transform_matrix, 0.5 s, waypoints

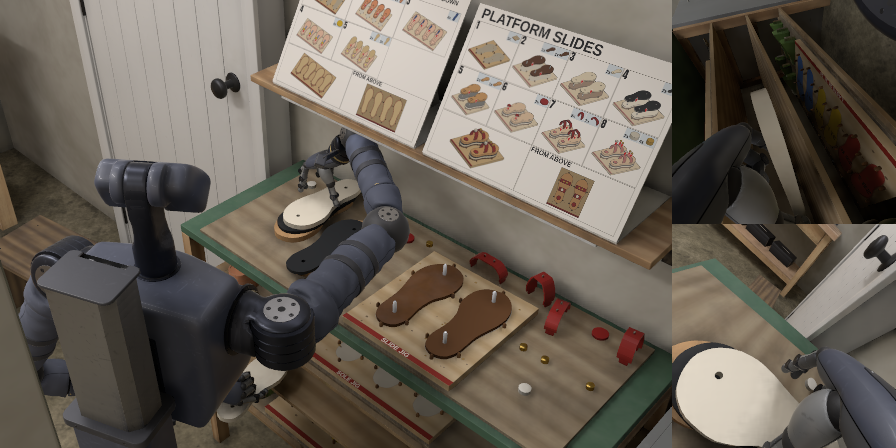R 673 -23 863, 0 0 -100, 31 95 0, 94, tips 15 -8 124, 23 101 126, 6 102 126, -10 40 66, -21 39 60. L 343 22 503, 87 -19 -46, 21 98 0, 47, tips 15 -4 125, 16 -86 126, 7 -45 62, -10 -43 56, -22 -42 51. Base. Camera -837 -717 1991, 74 32 -59, 39 -92 -1
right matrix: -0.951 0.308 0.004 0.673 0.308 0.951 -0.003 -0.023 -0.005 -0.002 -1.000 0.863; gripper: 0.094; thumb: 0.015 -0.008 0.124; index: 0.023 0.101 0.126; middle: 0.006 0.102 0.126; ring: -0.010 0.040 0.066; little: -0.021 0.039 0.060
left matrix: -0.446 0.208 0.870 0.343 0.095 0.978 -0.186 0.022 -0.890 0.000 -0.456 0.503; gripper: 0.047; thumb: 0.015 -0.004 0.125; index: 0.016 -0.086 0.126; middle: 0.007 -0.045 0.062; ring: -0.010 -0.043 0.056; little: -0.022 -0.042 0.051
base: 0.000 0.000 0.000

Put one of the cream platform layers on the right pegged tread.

right matrix: -0.951 0.309 0.004 0.672 0.308 0.951 -0.003 -0.023 -0.005 -0.001 -1.000 0.844; gripper: 0.072; thumb: 0.015 0.004 0.125; index: 0.023 0.091 0.126; middle: 0.006 0.091 0.126; ring: -0.010 0.040 0.065
left matrix: -0.446 0.208 0.871 0.343 0.095 0.978 -0.186 0.022 -0.890 0.000 -0.456 0.503; gripper: 0.032; thumb: 0.016 -0.014 0.125; index: 0.016 -0.075 0.125; ring: -0.010 -0.042 0.056; little: -0.021 -0.042 0.051
